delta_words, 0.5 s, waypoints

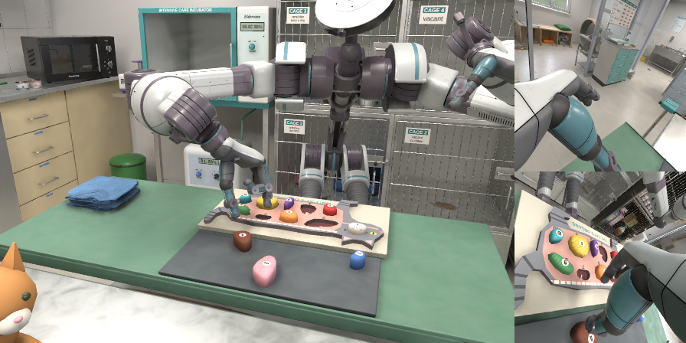R -12 394 887, 20 95 -25, 80 -1 60, 45, tips 21 13 153, 21 103 155, 9 54 92. L 498 163 892, -49 66 -57, -73 5 68, 119, tips 21 13 152, 30 -130 154, 6 -130 154. Camera 473, 0 33 94, 100 0 0

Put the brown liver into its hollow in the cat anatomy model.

R left 19 down 11 near 58 ccw 4 tipleft 1 open 1t500500500i500500500m500500499 L right 0 tipaway 0
